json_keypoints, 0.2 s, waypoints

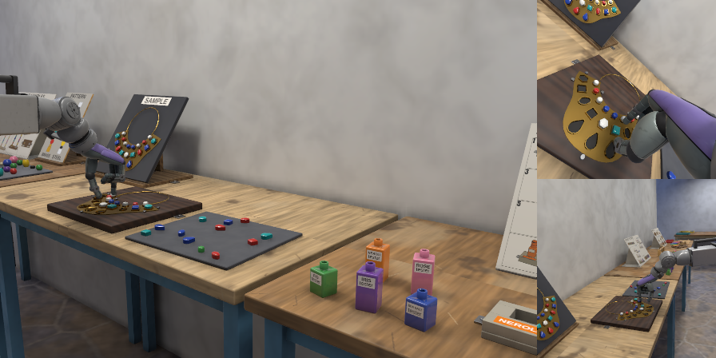R 726 110 69, 0 0 -100, 99 -15 0, 11, tips 15 26 122, 16 68 123, 6 36 87, -9 31 78, -18 32 69. Base. Camera -114 -868 363, 84 51 -21, 52 -86 0
{"arm": {"points": [725.3, 109.5, 189.4, 710.1, 111.9, 69.4, 741.0, 107.2, 69.4], "thumb": [14.9, 26.0, 122.2], "index": [15.5, 68.2, 122.8], "middle": [6.3, 36.2, 86.6], "ring": [-8.8, 31.5, 78.2], "little": [-18.1, 32.2, 69.4]}, "base": [0.0, 0.0, 0.000]}

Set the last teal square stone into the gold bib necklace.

{"arm": {"points": [707.6, 60.9, 195.3, 692.6, 63.6, 75.3, 723.3, 58.6, 75.3], "thumb": [15.1, 26.3, 122.1], "index": [15.5, 68.4, 122.8], "middle": [6.3, 36.2, 86.7], "ring": [-8.7, 31.4, 78.2], "little": [-17.8, 32.2, 69.8]}, "base": [0.1, 0.7, 0.000]}
